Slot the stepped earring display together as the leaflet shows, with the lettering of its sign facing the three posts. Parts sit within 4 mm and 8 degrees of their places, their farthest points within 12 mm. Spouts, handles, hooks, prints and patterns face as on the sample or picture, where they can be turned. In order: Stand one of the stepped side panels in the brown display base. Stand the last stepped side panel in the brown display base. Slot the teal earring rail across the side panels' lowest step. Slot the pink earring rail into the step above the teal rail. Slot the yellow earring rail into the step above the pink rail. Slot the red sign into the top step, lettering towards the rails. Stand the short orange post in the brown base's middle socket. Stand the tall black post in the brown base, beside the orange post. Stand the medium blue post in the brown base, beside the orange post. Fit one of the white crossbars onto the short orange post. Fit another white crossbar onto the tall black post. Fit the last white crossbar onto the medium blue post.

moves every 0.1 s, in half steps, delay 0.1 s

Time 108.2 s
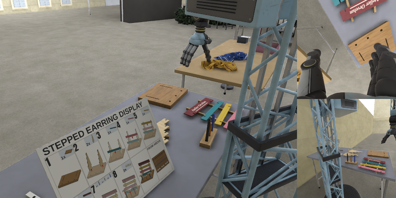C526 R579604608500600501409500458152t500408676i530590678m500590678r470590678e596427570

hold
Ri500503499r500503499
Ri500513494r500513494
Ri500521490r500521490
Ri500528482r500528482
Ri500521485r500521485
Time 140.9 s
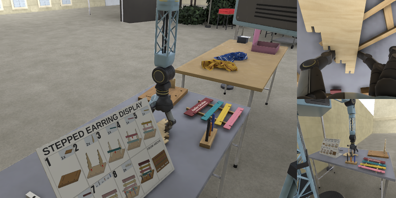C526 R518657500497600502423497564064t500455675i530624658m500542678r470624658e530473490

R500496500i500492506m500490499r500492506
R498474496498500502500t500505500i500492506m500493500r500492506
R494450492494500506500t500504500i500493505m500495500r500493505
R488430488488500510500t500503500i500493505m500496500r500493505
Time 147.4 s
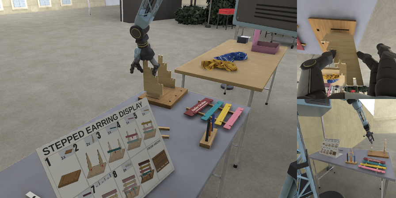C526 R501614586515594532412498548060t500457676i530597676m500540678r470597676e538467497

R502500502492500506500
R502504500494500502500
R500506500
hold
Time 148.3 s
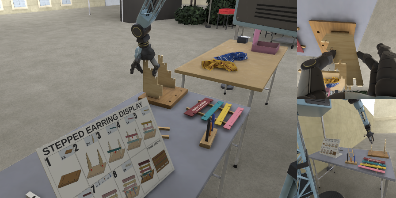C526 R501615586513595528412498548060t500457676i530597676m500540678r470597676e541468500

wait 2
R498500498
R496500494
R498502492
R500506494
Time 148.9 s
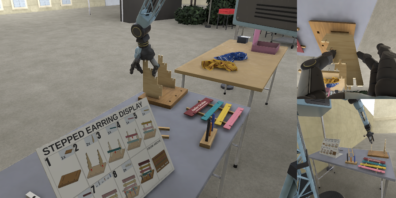C526 R501615585513595528412498548060t500457676i530597676m500540678r470597676e540468499

R502510498
R502510502
R502508504498502502500
R502510502
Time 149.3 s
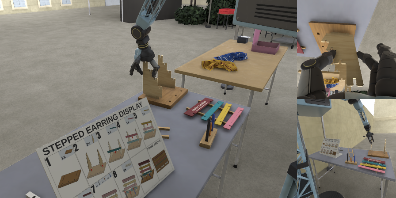C526 R501617585513595528412498548060t500457676i530597676m500540678r470597676e541470500

R502512502500500502500
R500512498
R500512498
R500512500
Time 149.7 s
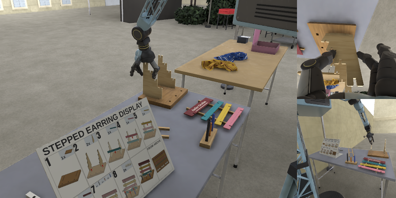C526 R501619585512595527413497548060t500457676i530597676m500540678r470597676e541472500

R500512500500500502500
R500512500
R500514500502500502500
R502518500502500504500
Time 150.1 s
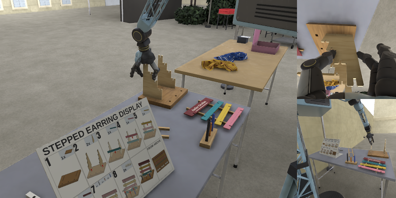C526 R501621585511595527413497549060t500457676i530597676m500540678r470597676e541473500

R502522498
R502526498502500504500
R502530498502500504500
R498502502500500500500
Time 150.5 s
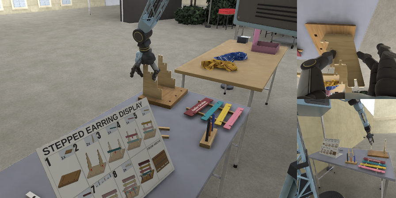C526 R501621585510595529413494548060t500457675i530597676m500541678r470597676e541473500

R498502502500500502500
hold
hold
hold
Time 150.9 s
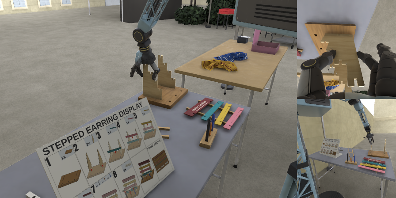C526 R501621585510595529413495548060t500457675i530597676m500541678r470597676e541472500

hold
R500500500500500500500
hold
hold
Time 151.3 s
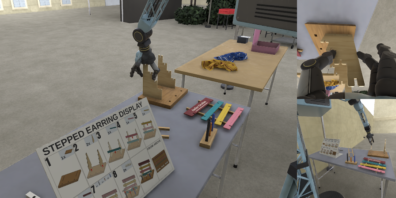C526 R501621585510595528413495548060t500457675i530597676m500541678r470597676e541472500

hold
hold
R500500500500500500500
hold
hold
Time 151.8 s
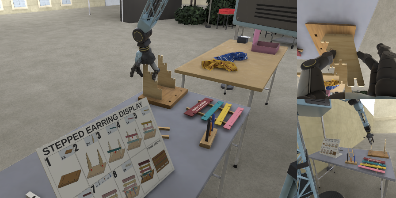C526 R501621585510595528413495548060t500457675i530597676m500541678r470597676e541472500

hold
R502502500498500504500t500514498m500479496
R502504500496500508500t500502500m500496500
R502502502494500508500t500499500m500501500
R500500502494500506500
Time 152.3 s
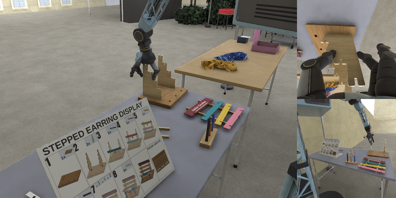C526 R501621585508596527413493548062t500457676i530597676m500542678r470597676e544471503

R498496502496500504500t500499500
R498490502496500502500t500499500m500500499
R500490502t500496500m500503500
Rt500492500i500512493m500508500r500512493
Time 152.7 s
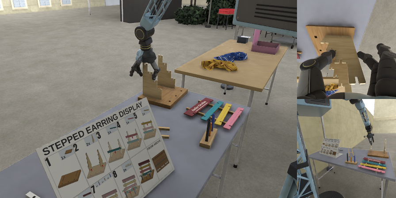C526 R501620585506597523413494549066t500454676i530597676m500543678r470597676e546471504

Rt500488500i500520488m500511500r500520488
Rt500489500i500520487m500511500r500520487
Ri500514490m500507500r500514490
R500500500i500506495r500506495
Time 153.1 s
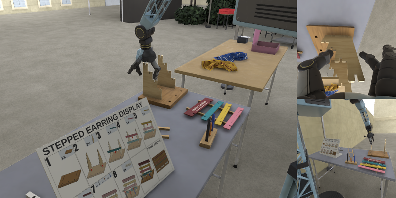C526 R501619585506597523413493549087t500444676i530616664m500554678r470616664e546470504

Ri500505496r500505496
R496494494i500505496r500505496
R492484484502500500500i500505496r500505496
R486468472506500498500i500505495r500505495
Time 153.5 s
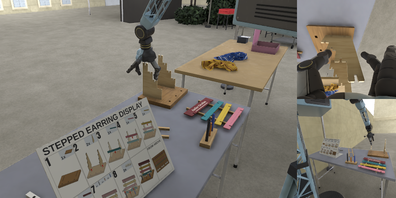C526 R500618585505597523413493549091t500442676i530620661m500556678r470620661e545468503

R480450462508500496500
R480438462508500494500i500504496r500504496
R488430474
R496436488i500505496r500505496
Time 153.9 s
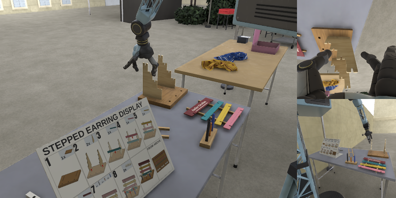C526 R496607577508595529413493548091t500442676i530620661m500556678r470620661e538454495

R500450498i500505496r500505496
R500470500500500498500
R498484502i500501499r500501499
Ri500501499r500501499
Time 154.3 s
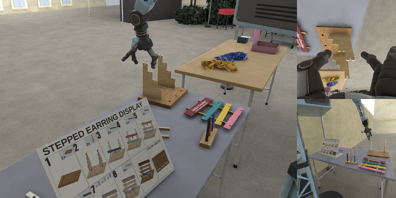C526 R496598576508595529412493548091t500442676i530624658m500556678r470624658e538448494

R502500500
hold
Rt500499501i500501499m500501500r500501499
Rt500491503i500494505m500509502r500494505
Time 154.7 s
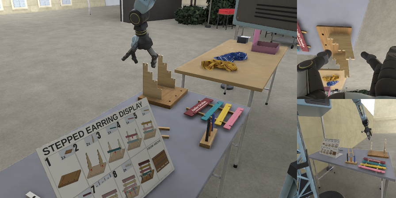C526 R496598576509595529413493548091t500442676i530623658m500556678r470623658e538448494

Rt500483504i500481513m500521502r500481513
Rt500472501i500472517m500525501r500472517
Rt500476499i500476513m500525498r500476513
Ri500486506r500486506
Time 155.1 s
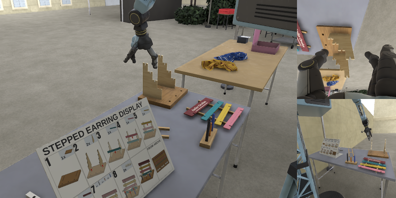C526 R496598576509595529413493548133t500422679i530601675m500578680r470601675e538448494

Rt500492498i500494501m500509498r500494501
Rt500493498
Rt500496498i500499500m500502500r500499500
R506500498500496500500t500501499i500497500m500496500r500497500
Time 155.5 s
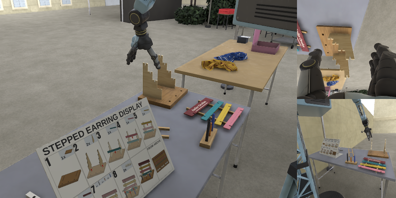C526 R496598576509595529413493548152t500409676i530590678m500590678r470590678e538448494

R520496494498484496500t500506499i500494500m500492500r500494500
R538494488494470494500t500509500i500490500m500489500r500490500
R554492486492456490500t500510500i500490500m500490500r500490500
R566498482490446488500t500510500i500489500m500490500r500489500
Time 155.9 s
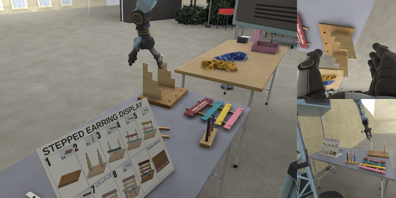C526 R502597574508596528406498533142t500415676i530582678m500581678r470582678e543442497

R570506478490440488500t500508500i500489500m500489500r500489500
R572516477490438488500t500507500i500489500m500489500r500489500
R574526477490438488500t500506500i500489500m500489500r500489500
R574532477490438488500t500507500i500489500m500489500r500489500
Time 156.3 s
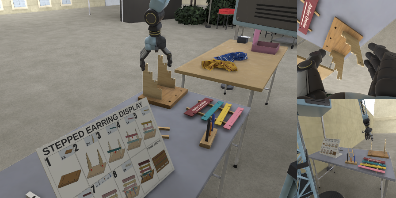C526 R517599570505597525401508488120t500425676i530569678m500568678r470569678e555437504

R574536477490438488500t500507499i500488500m500489500r500488500
R574538475490438490500t500508499i500488500m500489500r500488500
R574540477492438490500t500509499i500488500m500488500r500488500
R574540477492438492500t500509500i500488500m500488500r500488500
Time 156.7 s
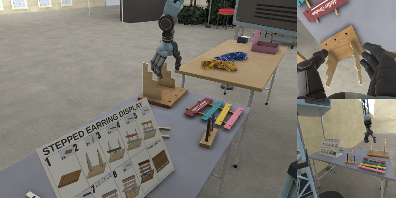C526 R533608565503598520419514443099t500433676i530555678m500555678r470555678e567438511

R574538477492438492500t500510500i500488500m500488500r500488500
R574538477492436492500t500511500i500488500m500488500r500488500
R574540475494436492500t500511500i500488500m500488500r500488500
R574540475494438494500t500510500i500488500m500488500r500488500
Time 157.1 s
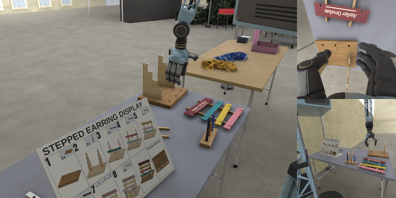C526 R549616560501599516456515412075t500443676i530542678m500541678r470542678e580442517

R572538477494438494500t500511500i500495500m500495500r500495500
R574540477494436496500t500511500i500495500m500495500r500495500
R574540475494436496500t500512500
R574538475496436496500t500512500
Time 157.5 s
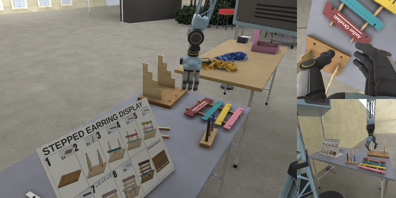C526 R565625555499599512503512401055t500455676i530533678m500533678r470533678e593447523

R572538475496436498500t500502500i500498500m500498500r500498500
R572540477496436498500t500507498i500495499m500495499r500495499
R576540477496436498500t500502500i500499500m500500499r500499500e566534516
R572538477496438500500t500502500m500501500e558530512
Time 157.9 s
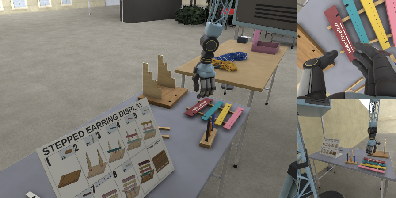C526 R580634550497600508549508413043t500463675i530530678m500529678r470530678e606454526

R566536480498442500500t500507499i500498500m500498500r500498500e566530510
R556534482500452500500t500500501i500502500m500501500r500502500e578536509
R540530488500466500500t500501500i500501500r500501500e574532505
R524522494498480500500t500500501i500502500m500502500r500502500e554526502
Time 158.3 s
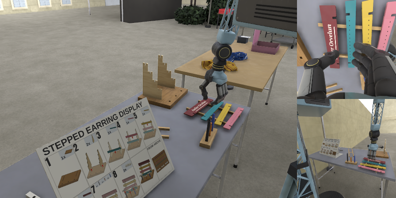C526 R594641545494600505579507439040t500466675i530530678m500529678r470530678e621461528

R508512496498492500500e526514500
Re506500500
hold
hold
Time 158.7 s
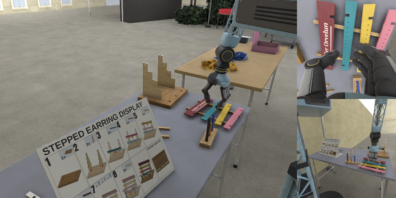C526 R595643545494600504583507444041t500466676i530531678m500531678r470531678e624463528

hold
hold
R502518504502502500500
R504534508502504500500e504534502
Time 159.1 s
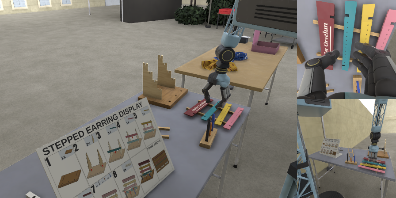C526 R596644545494600504583507444041t500467676i530531678m500531678r470531678e624464528

R504544508500504500500e506546504
R502544510502504500500t500502500i500499500m500499500r500499500e504544502
R502538506t500505500i500495500m500496500r500495500e500540502
R500532500t500506500e500534500
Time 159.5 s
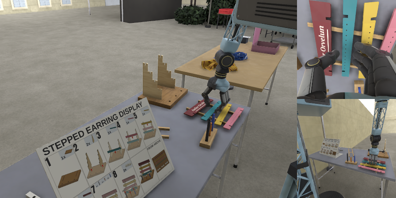C526 R596653546494600505581507442040t500467676i530531678m500530678r470531678e624474529

R500514504t500505500m500496500e502516500
Rt500505500i500496500m500496500r500495500e504506502
R500500500500500500500t500505500i500496500m500496500e504502500
Rt500501500m500496500r500499500e502502500
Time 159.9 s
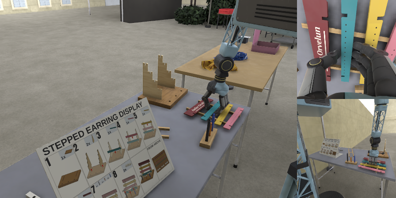C526 R597656547495600505581507442031t500472676i530526678m500526678r470526678e624475529

Rt500506498i500499499m500499499r500498499
Rt500514495i500495498m500495498r500494498
Rt500523491i500491497m500491497r500489497
Rt500523491i500489497m500489497r500488497
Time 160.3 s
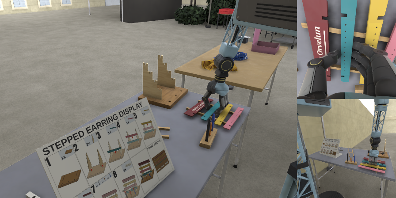C526 R596656547495600505581507442028t500474676i530525678m500525678r470525678e624475529

Rt500522491i500488496m500488496r500487496
Re478496502
Re458492502
R498500502m500488497e452492502
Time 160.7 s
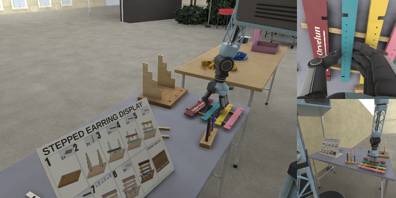C526 R597656547495600505581507442027t500475675i530525678m500525677r470525678e620475529

Re458494498
Re466496498
Re476498500
Re482500500
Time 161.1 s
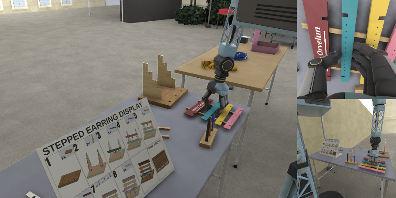C526 R596656547494600505581507442027t500475675i530525678m500525678r470525678e612474528

Re488500500
Re490502502
R500496500
R500476500
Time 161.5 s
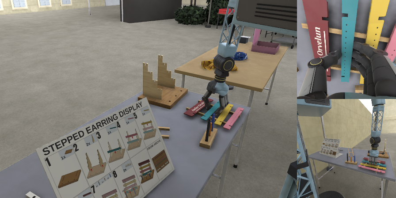C526 R596656547494600505581507442027t500475675i530525677m500525678r470525678e610473528

R500456502500504502500
R492446508494516510500e448450492
R480448518488530520500e412456487
R468456526482542526500e430474488
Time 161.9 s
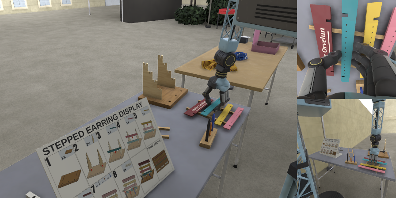C526 R595647548489599503575510435027t500475675i530525677m500525678r470525678e603464527

R466466530480552530500
R468470532482556530500
R466472532484558528500
R460472534486560528500
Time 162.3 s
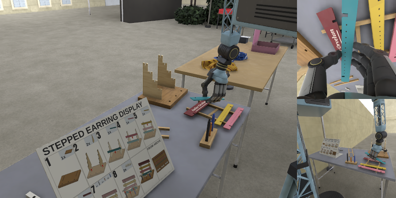C526 R587639554469595498542512410027t500475675i530525677m500525678r470525678e603462527

R458472532486560528500
R460470534484558528500
R460468534484558528500
R456468534482556528500e554502504
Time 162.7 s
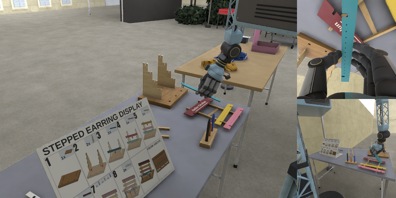C526 R578633562451587505498505400027t500475675i530525677m500525678r470525678e612461528

R458470532482556530500
R460470534480556532500
R458468534478554532500
R454468534478552534500
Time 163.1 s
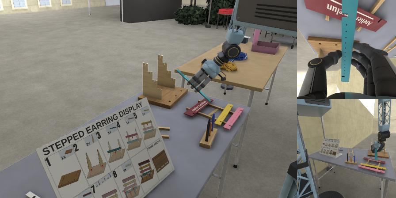C526 R569626569438576517458485411027t500475675i530525677m500525678r470525678e623462528

R454468532478550538500
R456470534476548540500
R456468536474544540500
R454468536472542542500e548540498
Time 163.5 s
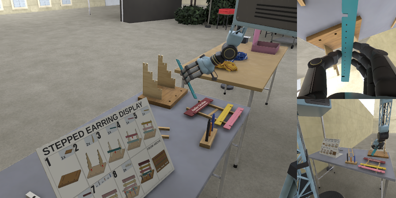C526 R558618577427562529437456436027t500475675i530525677m500525678r470525678e632467528

R452468534472540546500
R454468534472536548500
R454468536470532548500
R452468536468528550500
